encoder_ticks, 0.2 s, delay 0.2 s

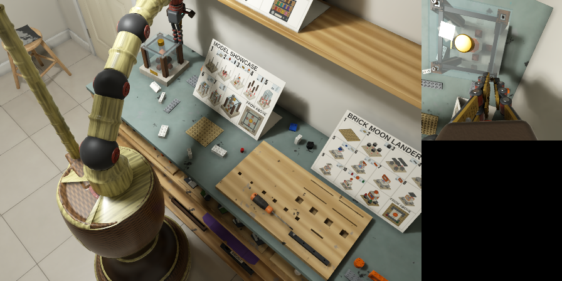R joints -36 50 12 44 0 74 -83, 678 478 190, 0 1 -100, 87 49 1, 8. Torso joints 216. Base. Camera -65 -753 1298, 35 47 -81, 79 -61 -1
1634,2613,2184,2545,2050,2891,1100,8,216,0,0,2048

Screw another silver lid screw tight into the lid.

1632,2604,2189,2558,2052,2883,1753,0,216,0,0,2048
